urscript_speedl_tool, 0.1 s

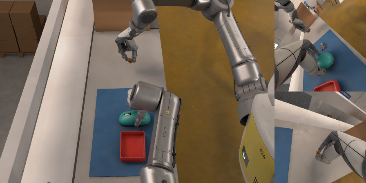R -37 823 1085, 19 97 -12, -81 23 54, 7, tips 16 35 134, 17 68 135, 7 48 70, -11 45 62. L -9 863 810, -15 99 2, 9 3 -100, 32, tips 13 -16 134, 17 -81 135, 7 -48 68, -12 -47 60. Camera 891, -1 68 73, 100 1 0

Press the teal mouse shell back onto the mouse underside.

speedl(in_tool([0.000, 0.000, 0.000, 0.00, 0.00, 0.00]), a=5) # right
rq_move(255) # right
set_thumb([0.000, 0.000, 0.000]) # right
set_index([0.000, 0.000, 0.000]) # right
set_middle([0.000, 0.000, 0.000]) # right
set_ring([0.000, 0.000, 0.000]) # right
speedl(in_tool([0.005, 0.001, 0.023, 0.00, 0.00, 0.00]), a=5) # left
rq_move(213) # left
set_thumb([-0.010, 0.000, -0.001]) # left
set_index([0.000, 0.000, 0.000]) # left
set_middle([0.000, 0.000, 0.000]) # left
set_ring([0.000, 0.000, 0.000]) # left
